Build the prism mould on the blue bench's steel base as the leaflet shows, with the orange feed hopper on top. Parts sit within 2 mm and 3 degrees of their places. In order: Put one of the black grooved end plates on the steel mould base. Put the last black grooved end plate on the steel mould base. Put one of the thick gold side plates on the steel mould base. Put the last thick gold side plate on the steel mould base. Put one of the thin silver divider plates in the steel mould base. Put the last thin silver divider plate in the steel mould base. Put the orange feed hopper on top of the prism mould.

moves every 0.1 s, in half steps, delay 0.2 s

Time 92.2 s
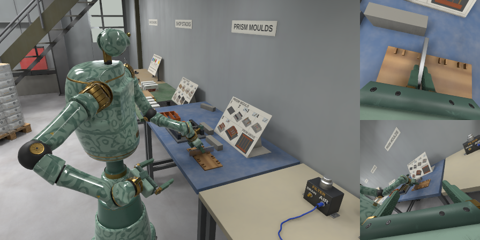C523 R482640461563508577569539439110e387595418 L537692590551583522538501407010e451643621

L487420545500500500500e483504519
L477448576
L470480599499500503500
L466494612
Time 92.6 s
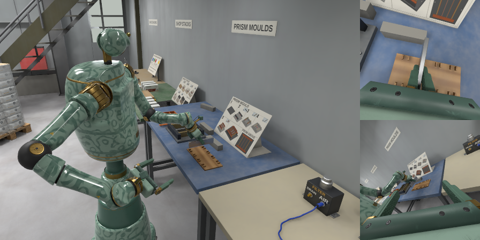C523 R482640461563508577569539439110e387595418 L535677594551583521538501407010e449643623

L467496614
L465498611499498503500
L465498611
L465496611499500503500e450464580
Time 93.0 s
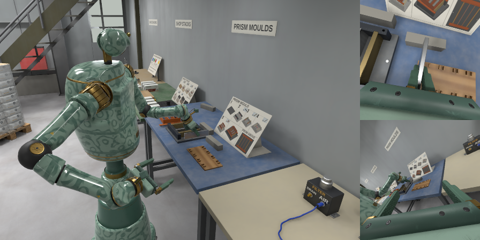C523 R482640461563508577569539439110e387595418 L528675619550584521537500407010e437640645

L465498611
L464498609499500503500
L464498609
L465496611499498503500e454442559
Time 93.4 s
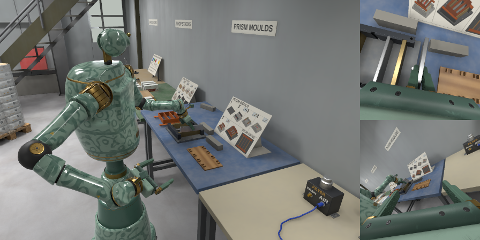C523 R482640461563508577569539439110e387595418 L522675639548585520537500407010e429633657

L467498610
L469500597
L472502583501498502500
L480506560
